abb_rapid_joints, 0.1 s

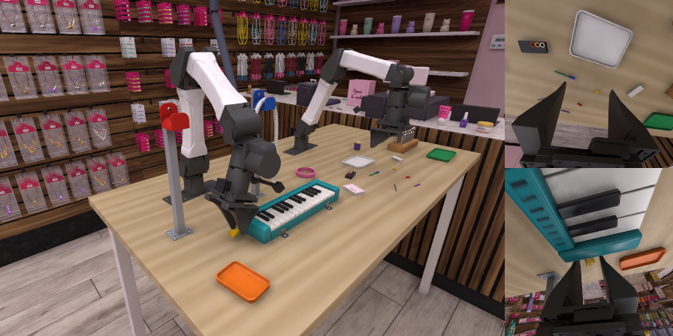R joints -9 4 121 50 113 83, 343 -371 851, 2 -39 -92, 100 -5 5, 33. L joints 1 24 79 77 91 1, 396 297 925, 0 2 -100, 0 100 2, 75. Camera 770 -773 1252, -64 67 -39, 72 69 0
T_ROB_R: MoveAbsJ [-9.2,3.6,121.0,50.0,112.7,83.5], vmax, fine, tool0;
T_ROB_R: g_MoveTo 33.5;
T_ROB_L: MoveAbsJ [0.9,23.9,79.0,76.9,91.0,0.8], vmax, fine, tool0;
T_ROB_L: g_MoveTo 75.0;

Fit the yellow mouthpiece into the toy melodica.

T_ROB_R: MoveAbsJ [-9.5,3.5,119.9,51.4,112.7,83.5], vmax, fine, tool0;
